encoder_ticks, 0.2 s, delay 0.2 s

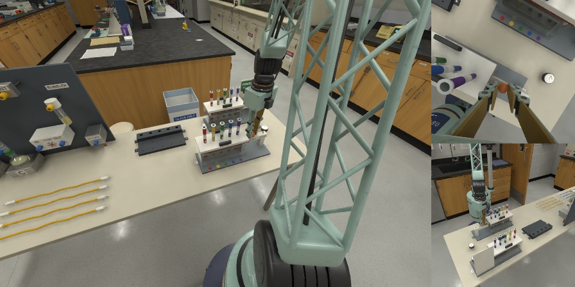R joints 33 23 128 0 29 137, 505 -307 131, 0 0 -100, 17 -99 0, 27. Torso joints 11. Base. Camera 50 170 682, 61 -35 -71, -50 -87 0
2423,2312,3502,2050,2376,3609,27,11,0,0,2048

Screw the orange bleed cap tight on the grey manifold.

2421,2312,3502,2045,2380,3854,0,11,0,0,2048
